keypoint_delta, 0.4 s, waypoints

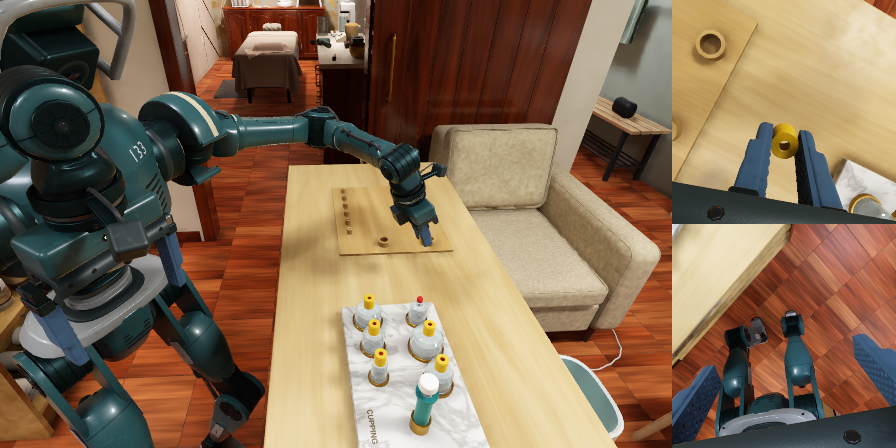R -215 306 286, 0 100 0, -48 0 -88, 110. L 197 516 700, 36 92 12, 32 0 -95, 20. Base. Camera 637, 0 57 82, 100 0 0

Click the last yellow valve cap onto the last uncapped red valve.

R500500500 L463498388518489512527489494 B500500500
